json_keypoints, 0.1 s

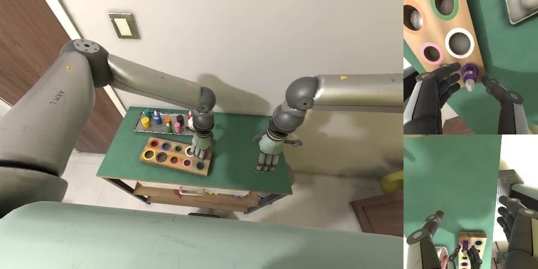R 415 -206 941, -2 0 -100, -100 0 2, 105, tips 0 -62 145, 23 60 147, 0 60 147, -23 60 147. L 457 26 866, 0 -1 -100, 86 -51 1, 40, tips 0 29 146, 23 -27 147, 0 -28 147, -23 -28 147. Base. Head 5 56. Camera 127 5 1492, 55 5 -83, 9 -100 0
{"right": {"points": [416.8, -205.8, 1061.0, 477.5, -205.8, 940.1, 352.6, -206.0, 942.0], "thumb": [0.0, -62.2, 145.3], "index": [23.0, 60.2, 146.8], "middle": [0.0, 60.4, 147.0], "ring": [-23.0, 60.5, 146.9]}, "left": {"points": [456.7, 27.4, 985.9, 482.4, 10.6, 866.1, 431.1, 41.1, 865.7], "thumb": [0.0, 29.3, 145.5], "index": [23.0, -27.3, 146.6], "middle": [0.0, -28.1, 147.0], "ring": [-23.0, -27.7, 146.8]}, "base": [0.0, 0.0, 0.000], "head": [0.088, 0.977]}

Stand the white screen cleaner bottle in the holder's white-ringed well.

{"right": {"points": [416.8, -205.7, 1061.0, 477.7, -205.8, 940.1, 352.1, -205.9, 942.0], "thumb": [0.0, -61.9, 145.2], "index": [23.0, 60.0, 146.7], "middle": [0.0, 60.1, 146.9], "ring": [-23.0, 60.2, 146.8]}, "left": {"points": [456.8, 27.5, 1008.2, 482.2, 10.8, 888.4, 431.1, 41.3, 888.0], "thumb": [0.0, 29.4, 145.5], "index": [23.0, -27.5, 146.6], "middle": [0.0, -28.6, 147.0], "ring": [-23.0, -27.8, 146.7]}, "base": [0.1, 0.0, 0.000]}
